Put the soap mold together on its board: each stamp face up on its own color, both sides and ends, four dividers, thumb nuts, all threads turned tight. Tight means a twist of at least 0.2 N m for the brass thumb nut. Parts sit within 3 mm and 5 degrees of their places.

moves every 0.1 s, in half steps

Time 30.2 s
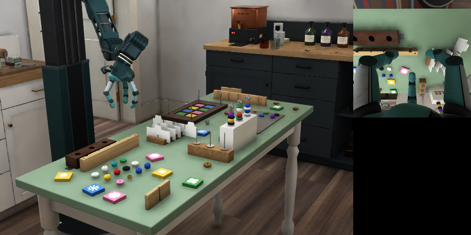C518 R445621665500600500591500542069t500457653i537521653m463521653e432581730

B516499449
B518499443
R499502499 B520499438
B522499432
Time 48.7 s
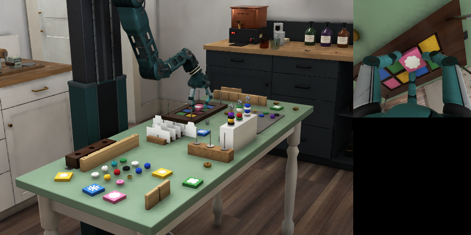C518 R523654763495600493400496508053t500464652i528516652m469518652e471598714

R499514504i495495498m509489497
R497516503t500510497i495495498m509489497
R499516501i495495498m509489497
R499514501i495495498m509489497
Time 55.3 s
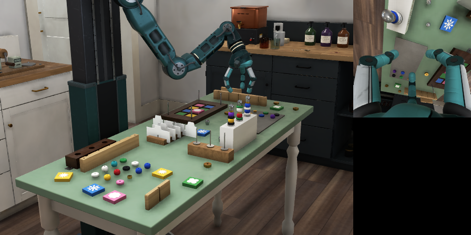C518 R566616699503600501434501575069t500457653i537521652m463521652e495593698

R522462369499538501500
R513478364499538501500
R503488360497538500500
R496494359497540500500
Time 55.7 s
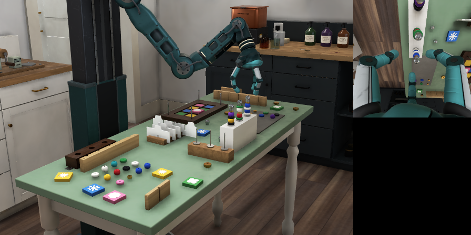C518 R569611668502600500459501591069t500457653i537521652m463521652e502590686

R486506360499540501500
R477516362500538500500
R465524365499536499500
R457532368497536500500
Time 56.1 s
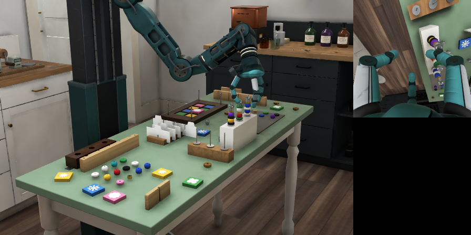C518 R564615638501600500487500599069t500457653i537521652m463521652e502589672

R447534373499538501500
R440534377499538501500
R432534380497538500500
R425534385497536500500
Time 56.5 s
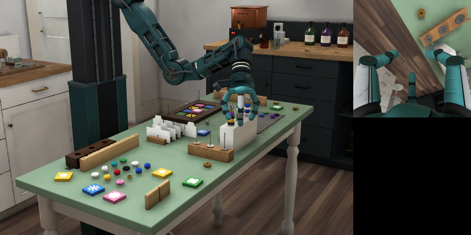C518 R550623610501600499516501599069t500457653i537521652m463521652e497589660

R418534389500536500500
R411532393500536500500
R404532401497536500500
R397532408499536501500
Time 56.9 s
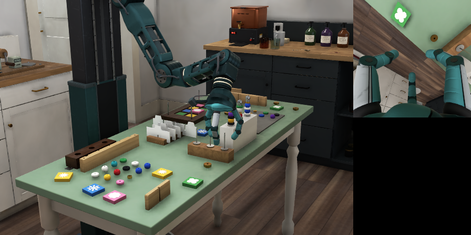C518 R531630587500600500542500591069t500457653i537521652m463521652e490589650

R390532415499536501500
R386532420497536500500
R381532428499536501500
R377532435500536500500
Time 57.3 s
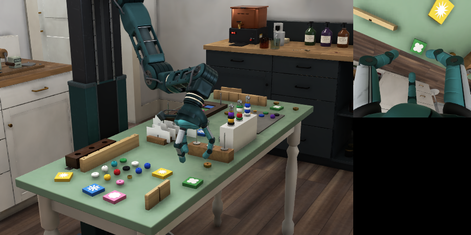C518 R506637569500600500565500576069t500457653i537521652m463521652e481589641

R373532442500536500500
R369532450499534501500
R367530460499534501500
R366530470499534501500
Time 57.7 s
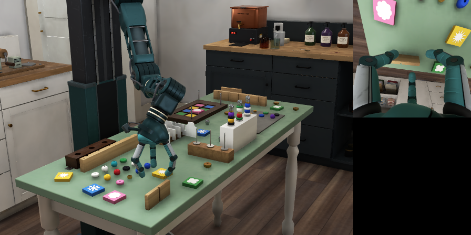C518 R477644558500600500583500556069t500457653i537521652m463521652e470588633

R376528479499532501500
R388528487499528501500
R409524494500522500500
R431520498500518500500
